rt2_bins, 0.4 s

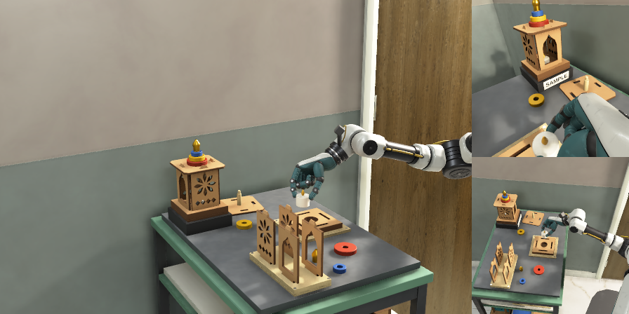R 553 -384 104, 34 57 -75, 86 -51 0, 19, tips 15 23 124, 15 70 125, 6 45 63, -10 42 56, -22 42 51. Base. Camera 919 1224 748, -10 -95 -31, -99 12 -2

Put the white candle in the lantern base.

0 121 148 114 127 128 140 244 128 128 128 128 128 128 128 128 128 128 128 128 128 128 128 128 128 128
